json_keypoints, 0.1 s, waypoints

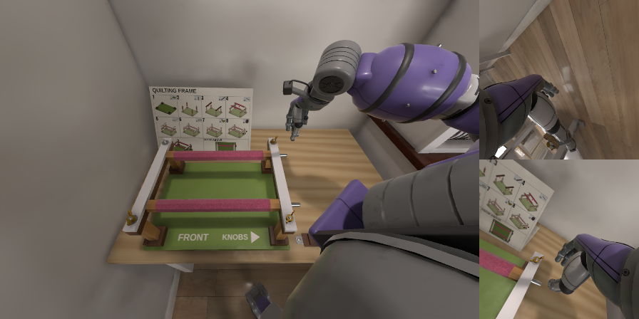R 331 -429 999, -11 12 -99, 70 -69 -16, 40, tips 18 20 124, 23 75 125, 5 74 124, -10 40 66. L -195 246 483, -65 -65 -40, 31 -70 64, 96, tips 15 12 123, 21 -106 124, 4 -106 125, -13 -107 122. Base. Head -40 50. Camera 139 -50 1326, 49 -42 -76, -64 -76 0
{"right": {"points": [343.9, -443.7, 1116.9, 309.8, -408.1, 1003.5, 352.0, -449.4, 993.7], "thumb": [18.0, 19.7, 123.6], "index": [23.4, 74.7, 125.1], "middle": [5.3, 74.4, 124.5], "ring": [-9.8, 40.4, 65.9]}, "left": {"points": [-118.0, 324.8, 530.7, -177.3, 205.9, 520.5, -213.7, 287.0, 446.0], "thumb": [15.1, 12.1, 123.1], "index": [21.1, -105.7, 124.2], "middle": [4.0, -106.2, 125.3], "ring": [-12.5, -106.9, 121.5]}, "base": [0.0, 0.0, 0.000], "head": [-0.700, 0.868]}

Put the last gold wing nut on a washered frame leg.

{"right": {"points": [261.3, -479.9, 1075.4, 222.3, -455.8, 960.5, 275.3, -483.3, 952.5], "thumb": [15.5, 18.7, 123.8], "index": [23.3, 74.8, 125.1], "middle": [6.5, 74.9, 125.5], "ring": [-9.8, 40.4, 66.0]}, "left": {"points": [-118.6, 324.3, 531.6, -178.1, 205.5, 521.3, -214.3, 286.7, 446.8]}, "base": [0.1, 0.0, 0.000], "head": [-0.684, 0.867]}
